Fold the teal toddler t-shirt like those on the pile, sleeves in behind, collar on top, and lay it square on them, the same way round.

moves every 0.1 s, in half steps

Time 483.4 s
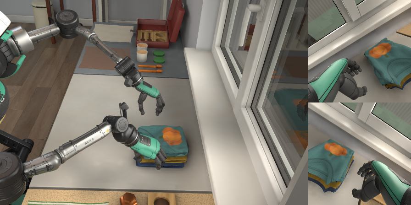C535 R507691437502599515600498500047t515516625i521578625m504578625r487579622l472581609e420642370 L507692505502599485400502498048t515485624i521422625m504422626r487421622l472419609e417625564

R485462492494496500500t500494500i500506500m500506500r500506500l500506500 L486460508504504499500t500506500i500494500m500494500r500494500l500494500e486476510
R484462494496498499500t500498500i500501500m500501500r500501500l500502500 L486462508504504499500t500502500i500498500m500498500r500498500l500498500
R481464493496498499500t500493500i500507500m500506500r500506500l500506500 L483462507506504498500t500507500i500494500m500494500r500494500l501494500
R481464493496498499500t500498500i500502500m500502500r500502500l500501500 L481464508t501502500i500499500m500499500r500498500l501499500
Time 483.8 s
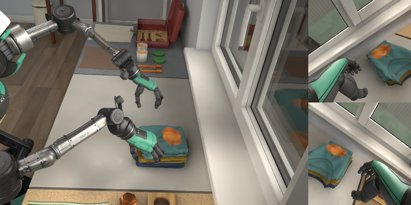C535 R503684435502599511600498502057t515511625i521583625m504583625r487583622l472586609e419639368 L504685507503599488400503500058t514490624i521417625m504417626r487416622l472413609e414621566

R481464493496498499500t500493500i500507500m500507500r500507500l500506499 L481464508504502501500t501507500i500493500m500494500r500493500l501497500
R480466496496498499500t500498500i500502500m500502500r500502500l500502500e490480488 L479466506504502501500t500502500i500498500m500498500r500498500l500499500
R477468494496498499500t500493500i500507500m500507500r500507500l500506499 L476464505506504498500t500507500i500493500m500493500r500493500l500495499
R477466492496498499500t500497500i500503500m500503500r500503500l500501500 L476464503t500502500i500498500m500498500r500498500l500497499
